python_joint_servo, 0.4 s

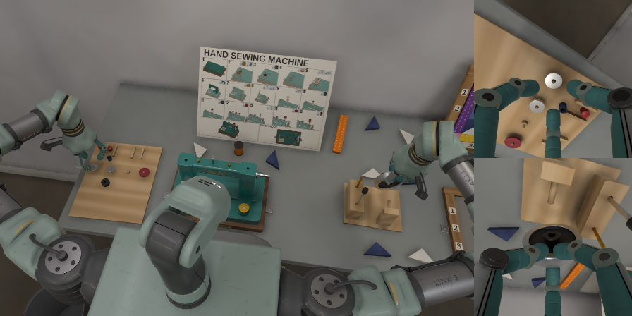R joints 78 74 -74 101 -126 100 105, 479 -454 152, 20 4 -98, 32 94 11, 14, tips 0 -14 144, 11 3 143, -17 10 146. L joints 87 67 -101 95 -119 91 63, 465 443 63, 0 0 -100, 47 88 0, 37, tips 0 26 146, 23 -13 146, -23 -13 147. Torso joints 410. Base. Camera -129 -91 1047, 56 7 -83, 14 -99 1
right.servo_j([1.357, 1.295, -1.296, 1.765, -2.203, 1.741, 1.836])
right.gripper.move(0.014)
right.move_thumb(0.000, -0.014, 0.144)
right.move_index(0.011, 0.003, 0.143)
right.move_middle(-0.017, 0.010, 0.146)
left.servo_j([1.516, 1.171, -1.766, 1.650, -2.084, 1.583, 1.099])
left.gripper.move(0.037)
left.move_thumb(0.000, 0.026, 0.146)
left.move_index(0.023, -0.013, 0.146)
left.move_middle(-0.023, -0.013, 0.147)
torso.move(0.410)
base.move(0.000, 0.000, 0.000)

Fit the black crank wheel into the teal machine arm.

right.servo_j([1.444, 1.248, -1.313, 1.676, -2.133, 1.816, 1.387])
right.gripper.move(0.000)
right.move_thumb(0.000, -0.010, 0.142)
right.move_index(0.003, 0.002, 0.139)
right.move_middle(-0.003, 0.001, 0.139)
left.move_index(0.022, -0.014, 0.146)
